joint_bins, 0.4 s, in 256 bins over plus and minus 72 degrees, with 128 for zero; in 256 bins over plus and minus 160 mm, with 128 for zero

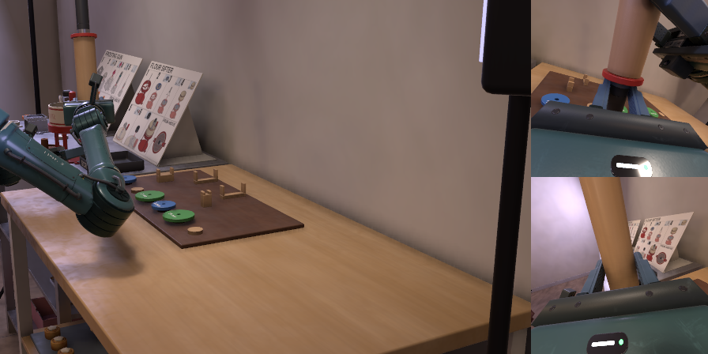R joints 33 42 -36 116 -146 18 20, 556 -97 238, 76 65 9, 65 -76 1, 50. L joints 25 4 -40 87 -71 13 -75, 541 -116 131, 57 -79 23, -82 -53 20, 30. Torso joints 391. Base. Camera -820 -1267 508, 86 44 -25, 45 -89 0

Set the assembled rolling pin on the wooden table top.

128 128 128 128 128 128 128 88 128 128 128 128 128 127 129 129 128 128 128 128
